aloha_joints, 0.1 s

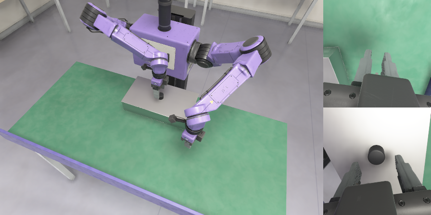R joints 134 2 73 116 -32 -73 24, 268 76 128, 0 0 -100, 100 7 0, 65. L joints 153 44 21 101 -27 -84 129, 497 333 160, 0 0 -100, 99 -16 0, 22. Torso joints 706. Base. Camera 891 383 923, -54 -25 -81, -43 90 1
[2.670, 0.771, 0.359, 1.762, -0.476, -1.470, 2.247, 0.23, 2.340, 0.037, 1.279, 2.029, -0.551, -1.275, 0.412, 0.69, 0.706, 0.000, 0.000, 0.000]

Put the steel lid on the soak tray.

[2.670, 0.769, 0.360, 1.761, -0.475, -1.471, 2.248, 0.23, 2.397, 0.193, 1.320, 2.106, -0.456, -1.381, 0.397, 0.69, 0.706, 0.000, 0.000, 0.000]
